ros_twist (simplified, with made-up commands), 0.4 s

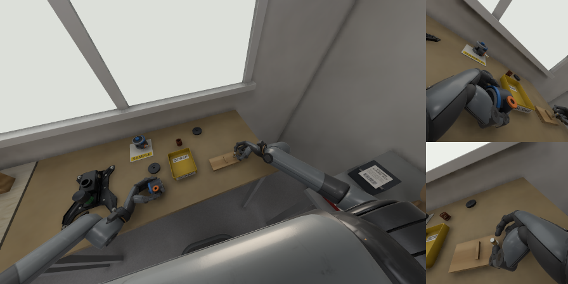R 493 -246 38, 4 79 -62, 94 -24 -24, 11, tips 18 27 107, 26 64 108, 6 44 74, -13 40 65. L 421 163 39, 19 -94 -27, -97 -22 7, 51, tips 17 -9 123, 27 -86 125, 6 -68 125, -15 -71 121. Base. Camera 123 -20 663, 60 -17 -78, -27 -96 0

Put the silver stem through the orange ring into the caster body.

right_twist: {linear: {x: 0.001, y: 0.016, z: -0.014}, angular: {x: 0.00, y: 0.00, z: 0.00}}
right_gripper: {position: 0.012}
right_thumb: {thumb_x: 0.000, thumb_y: 0.000, thumb_z: 0.000}
right_index: {index_x: 0.000, index_y: 0.003, index_z: 0.001}
right_middle: {middle_x: 0.000, middle_y: 0.000, middle_z: 0.000}
right_ring: {ring_x: 0.000, ring_y: 0.000, ring_z: 0.000}
left_twist: {linear: {x: 0.000, y: 0.000, z: 0.000}, angular: {x: 0.00, y: 0.00, z: 0.00}}
left_gripper: {position: 0.036}
left_thumb: {thumb_x: 0.000, thumb_y: 0.000, thumb_z: 0.000}
left_index: {index_x: 0.000, index_y: 0.000, index_z: 0.000}
left_middle: {middle_x: 0.000, middle_y: 0.000, middle_z: 0.000}
left_ring: {ring_x: 0.000, ring_y: 0.002, ring_z: -0.001}
cmd_vel: {linear: {x: 0.000, y: 0.000}, angular: {z: 0.000}}
